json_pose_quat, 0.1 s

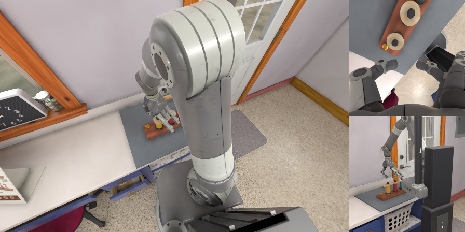R 450 118 1013, -4 -4 -100, -76 -65 6, 42, tips 0 -33 158, 30 121 160, 0 32 160, -30 125 157. Base. Head -15 56. Camera 8 139 1662, 55 -14 -82, -25 -97 0
{"arm": {"position": [0.450, 0.118, 1.013], "rotation": [0.026, 0.909, -0.416, -0.009], "gripper": 0.042, "thumb": [0.000, -0.033, 0.158], "index": [0.030, 0.121, 0.160], "middle": [0.000, 0.032, 0.160], "ring": [-0.030, 0.125, 0.157]}, "base": [0.000, 0.000, 0.000], "head": [-0.257, 0.970]}

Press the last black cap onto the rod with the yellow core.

{"arm": {"position": [0.432, 0.118, 1.019], "rotation": [0.029, 0.909, -0.416, -0.012], "gripper": 0.044, "thumb": [0.000, -0.035, 0.158], "index": [0.030, 0.125, 0.157], "middle": [0.000, 0.033, 0.160]}, "head": [-0.255, 0.970]}
